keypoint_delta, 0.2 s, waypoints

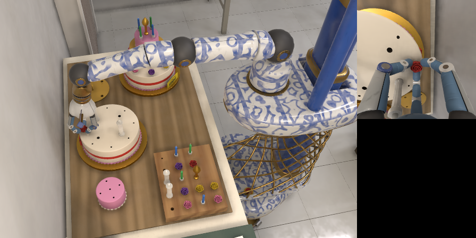R -343 1100 809, -15 98 -10, -90 -9 42, 21, tips 0 -18 146, 16 9 146, -17 10 146. Base. Camera 1217, 0 79 61, 100 0 0

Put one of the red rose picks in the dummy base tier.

R499501499505500499496499503t500497500i502501500m499501500 B501500500
